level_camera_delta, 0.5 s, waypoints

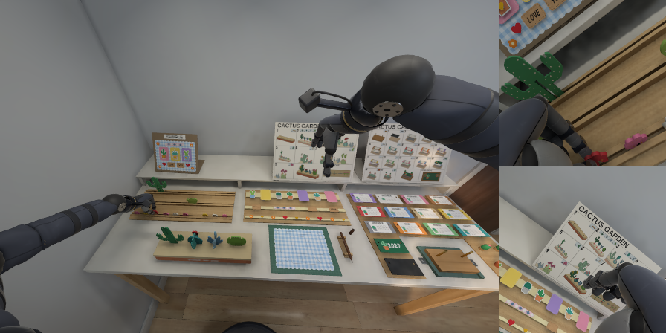R 184 262 339, 0 100 0, 8 0 100, 96, tips 15 -12 123, 21 106 124, 4 106 125, -13 107 122, -28 104 102. L -463 685 459, 3 100 -1, 1 -1 -100, 0, tips 15 -40 124, 16 -55 125, 6 -43 70, -10 -40 62, -21 -39 56. Base. Head 5 41. Camera 729, 0 66 75, 100 0 0

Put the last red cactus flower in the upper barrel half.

R500500500 L580450478501499502500t501493498i501506498m500500496r500500497l500499497 B500500500 E501501
